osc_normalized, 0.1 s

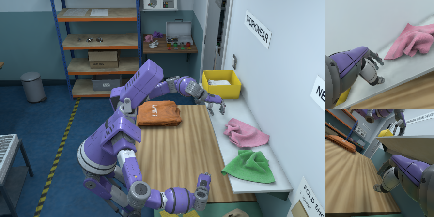R 484 -284 942, 20 54 -82, 28 77 57, 34, tips 15 23 124, 21 71 125, 4 71 125, -13 71 122. L 594 -1 1208, 27 2 -96, -96 -6 -27, 35, tips 10 -21 124, 28 -72 127, 3 -69 127, -12 -71 122. Base. Camera 212 -1328 2141, 4 83 -56, 100 -5 1

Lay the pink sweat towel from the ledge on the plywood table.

[0.000, 0.000, 0.000, 0.000, 0.000, 0.000, 0.29, 0.000, 0.000, 0.000, 0.000, 0.000, 0.000, 0.000, 0.000, 0.000, 0.000, 0.000, 0.000, 0.038, -0.019, 0.016, 0.001, 0.026, -0.107, 0.20, 0.010, -0.007, -0.001, 0.000, 0.000, 0.000, 0.000, 0.000, 0.000, 0.000, 0.000, 0.000, 0.000, 0.000, 0.000]
